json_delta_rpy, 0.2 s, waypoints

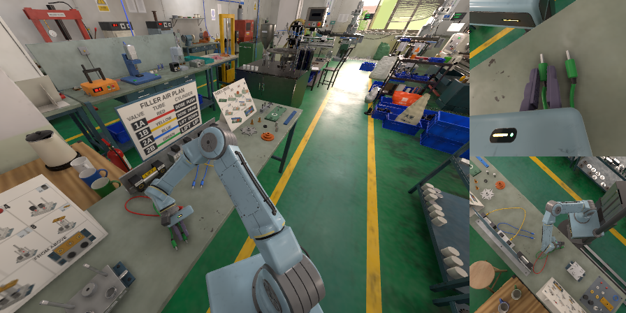R 320 276 17, -75 -26 -61, -33 94 0, 12. Camera 21 159 643, 71 -23 -66, -31 -95 0

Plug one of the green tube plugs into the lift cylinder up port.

{"arm": {"position": {"x": -0.1, "y": 0.1, "z": 31.1}, "rotation": {"roll": -0.2, "pitch": -0.5, "yaw": 0.5}, "grip": 0.01}}
